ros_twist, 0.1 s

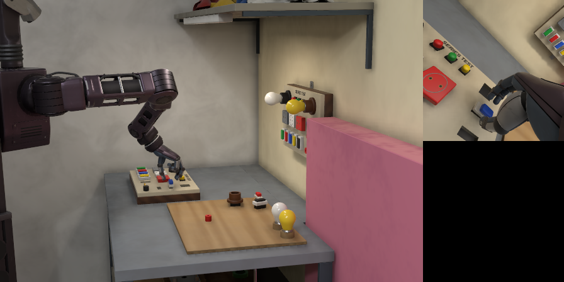R 529 -118 75, 0 0 -100, 81 -58 0, 30, tips 13 18 104, 20 60 105, 5 61 105, -9 34 55, -18 33 50. Base. Camera -833 -1565 564, 72 67 -18, 68 -74 -2

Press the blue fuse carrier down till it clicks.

twist: {linear: {x: -0.002, y: -0.007, z: 0.010}, angular: {x: 0.00, y: 0.00, z: 0.00}}
gripper: {position: 0.020}
thumb: {thumb_x: 0.000, thumb_y: 0.000, thumb_z: 0.000}
index: {index_x: 0.000, index_y: 0.000, index_z: 0.000}
middle: {middle_x: 0.000, middle_y: 0.000, middle_z: 0.000}
ring: {ring_x: 0.000, ring_y: 0.000, ring_z: 0.000}
little: {little_x: 0.000, little_y: 0.000, little_z: 0.000}
cmd_vel: {linear: {x: 0.000, y: 0.000}, angular: {z: 0.00}}
